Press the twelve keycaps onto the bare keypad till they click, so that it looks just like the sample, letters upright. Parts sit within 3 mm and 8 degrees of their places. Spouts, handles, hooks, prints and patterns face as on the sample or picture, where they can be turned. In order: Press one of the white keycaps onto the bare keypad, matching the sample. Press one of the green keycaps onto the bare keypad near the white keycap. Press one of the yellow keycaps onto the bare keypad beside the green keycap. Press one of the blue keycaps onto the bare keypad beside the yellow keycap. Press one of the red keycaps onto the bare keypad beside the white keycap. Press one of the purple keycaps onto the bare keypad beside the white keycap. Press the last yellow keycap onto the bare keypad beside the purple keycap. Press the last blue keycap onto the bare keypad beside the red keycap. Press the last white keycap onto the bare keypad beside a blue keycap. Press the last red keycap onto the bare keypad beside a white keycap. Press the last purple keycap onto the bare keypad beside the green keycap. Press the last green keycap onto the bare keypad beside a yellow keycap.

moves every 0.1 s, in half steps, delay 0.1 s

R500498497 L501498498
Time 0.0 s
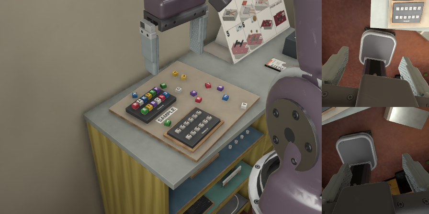C540 R587600431500600500579500561094e602484396 L508595393501600499579500561094e525488348

B500500504
B501501514
R501498498 B502501527
B504502541
B504502553
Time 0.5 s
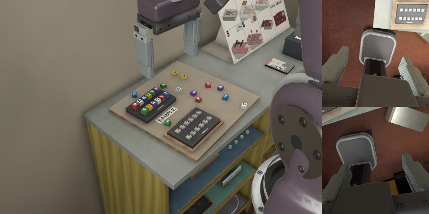C540 R582600431500600500576500565094e599484396 L504595390501600499576500565094e524488346

B505503564
B505503571
L501498496 B506504576
B506504579
B506503578
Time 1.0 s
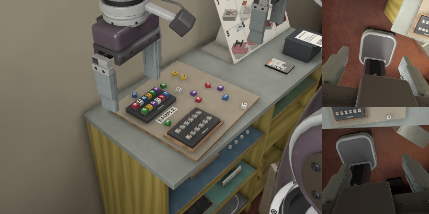C540 R553600428500600500558500581094e580484399 L488595369501600499558500581094e518488332

B506503575
B506503569
B505503561
B504502551
B503502538
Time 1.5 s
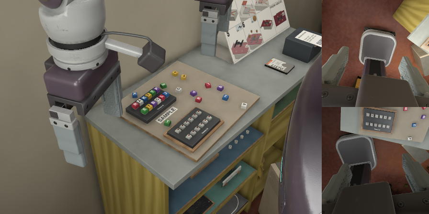C540 R526600418500600500536500593094e559484396 L477595344501600499536500593094e516488316

B502501524
B501500511
hold
hold
hold
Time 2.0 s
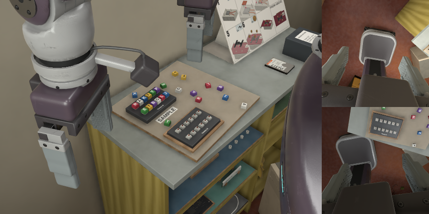C540 R520600414500600500530500595094e553484394 L476595338501600500530500595094e516488310

hold
hold
R496508512500510500500
R489518530500522500500
R479530552500538500500
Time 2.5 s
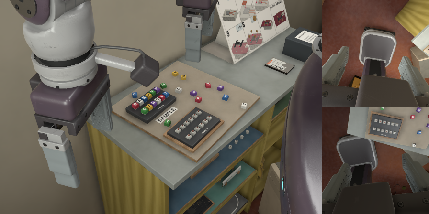C540 R520601416500600500535500594094e552484395 L476595338501600500530500595094e516488311

R471538569502550501500
R469546579502556501500
R469548582503558500500
R469548579503558500500
R471542573502554501500
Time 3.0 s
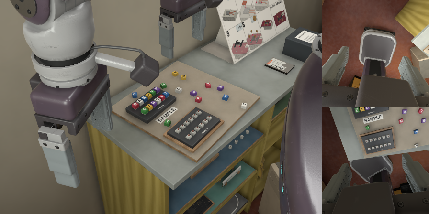C540 R512612435501600499573500569094e541495409 L476595338501600499530500595094e516488311

R479532557502542501500
R485522539502528501500
R492510519502514501500
R498500506502506501500
hold
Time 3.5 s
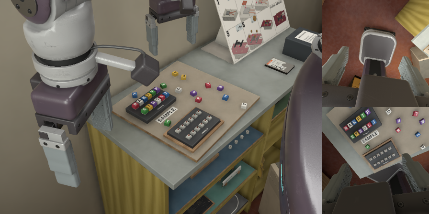C540 R507619446500600499589500546094e536504419 L476595338501600499530500595094e516488310

hold
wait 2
R501498496
R502496494
hold
hold
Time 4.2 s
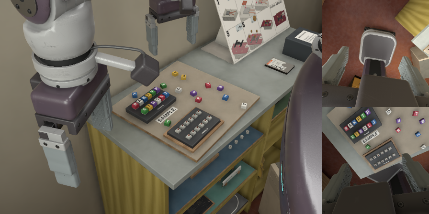C540 R507619446500600500589500546094e536504418 L476595338501600499530500595094e516488311

hold
R502514507500494500460
R504532518500488500460
R507554531500482500460
R508570539502478501467
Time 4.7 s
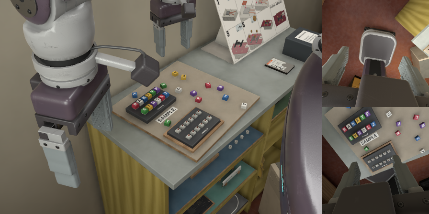C540 R508623448500600499586500551054e535507421 L476595338501600499530500595094e516488311

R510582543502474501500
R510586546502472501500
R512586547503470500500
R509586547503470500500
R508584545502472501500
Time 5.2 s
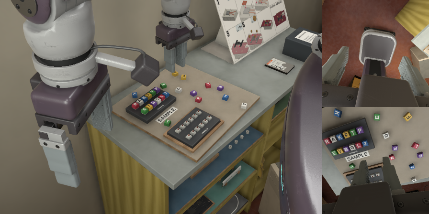C540 R510645460500600500572500570027e533525432 L476595338501600499530500595094e516488310

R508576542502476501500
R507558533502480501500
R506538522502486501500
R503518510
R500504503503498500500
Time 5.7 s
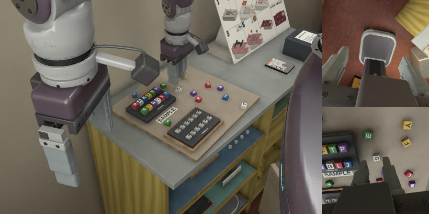C540 R511661469500600499558501581027e533544440 L476595338501600499530500595094e516488310

hold
hold
R502496494500484500497
R506494489500464500500
R508494483500442500500
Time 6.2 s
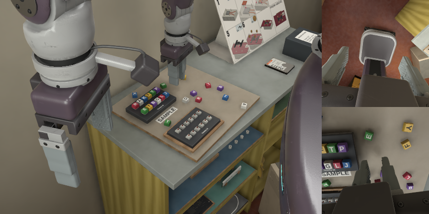C540 R511661469500600500552500586024e533544440 L476595338501600499530500595094e516488311

R509494482499426502500
R510494477499414502500
R510494477500408500500
R511496476500406500500
R511498476500406500500
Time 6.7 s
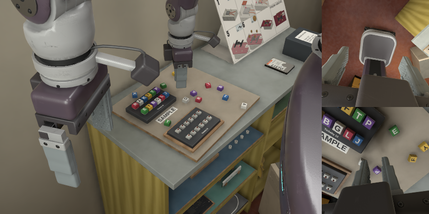C540 R514661464500600500483500598024e533541439 L476595338501600499530500595094e516488311

R513498477500410500500
R510498480500418500500
R507498485500438500500
R505500486500456500500
R503500492500478500500
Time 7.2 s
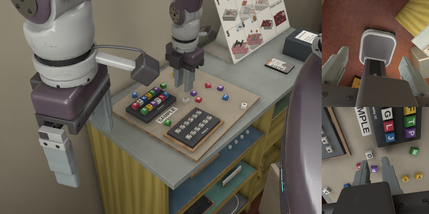C540 R516661460500600500424500565024e533539437 L476595338501600499530500595094e516488311

R502500497500492500500
R501498498
hold
R501498498500504500503
R501498498500516500500
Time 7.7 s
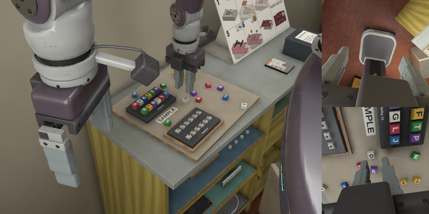C540 R516661459500600500420500560027e533539437 L476595338501600499530500595094e516488311

R502496497500534500500
R501496496500556500500
R501498496500576500500
R501498496502588501500
R501498496502592501500
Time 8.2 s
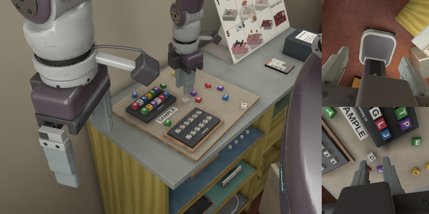C540 R516661459500600500454500589027e533539437 L476595338501600499530500595094e516488311

R499496494500594500500
R500496497500594500500
R500498497500590500500
R501498496500582500500
R501498496500562500500
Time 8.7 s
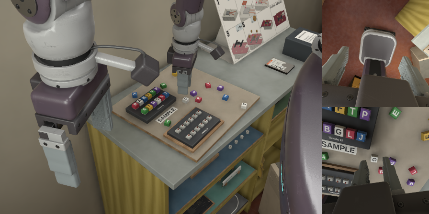C540 R516661458500600500534500594027e533539437 L476595338501600499530500595094e516488311

R501498496500544500500
R501498496500524500500
R501498498
R501498498
hold
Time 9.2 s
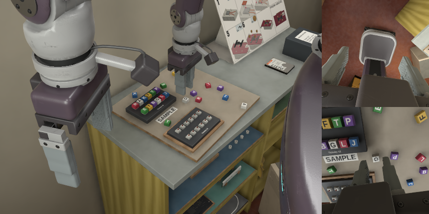C540 R516661458500600500559500581027e533539437 L476595338501600499530500595094e516488311

R501500498
R501512498
R501528498
R501536498
R501536498
R500530497
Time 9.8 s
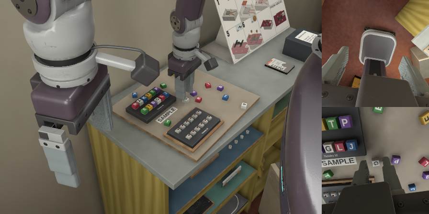C540 R516666458500600500558500581027e532544437 L476595338501600499530500595094e516488311

R500522497
R501512498
R501504498
R501504498500500500472
hold
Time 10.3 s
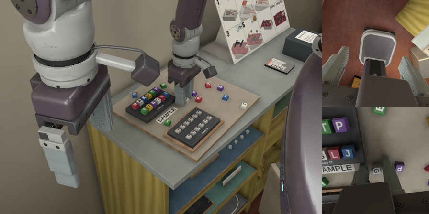C540 R516671458500600500558500581028e532549438 L476595338501600499530500595094e516488311

hold
hold
hold
hold
R502482497
R504460495500496500500
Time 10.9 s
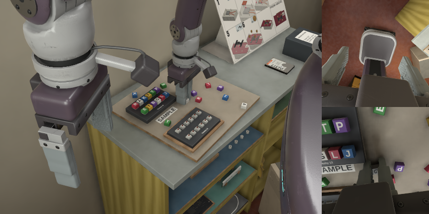C540 R516671458500600500558500581014e532549438 L476595338501600499530500595094e516488311

R505446484500480500500
R510448467500460500500
R515462445500430500500
R520476429498408499500
R523490419498394499500
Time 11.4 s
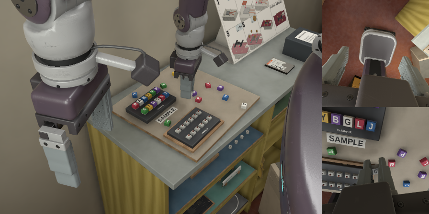C540 R518660450499600500525500597014e532537434 L476595338501600499530500595094e516488311

R522496416500388500500e477484474 Le499502502
R522500416500390500500e472490478 Le500504500
R520504422500400500500e476498476
R517508440500424500500
R512508459500446500500
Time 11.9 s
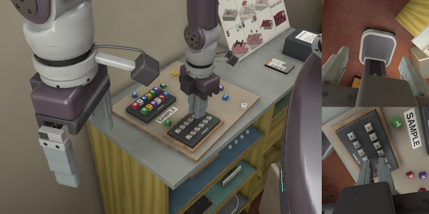C540 R523660430500600500437500578014e527533427 L476595338501600499530500595094e516489310

R506504479500470500500
hold
hold
R501498498
R501500498
R502506497
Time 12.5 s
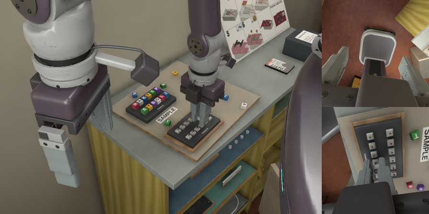C540 R524661426500600500424500565014e525534425 L476595338501600499530500595094e516489310

R504514498
R503518500
R502516501
R501514498
R501510498
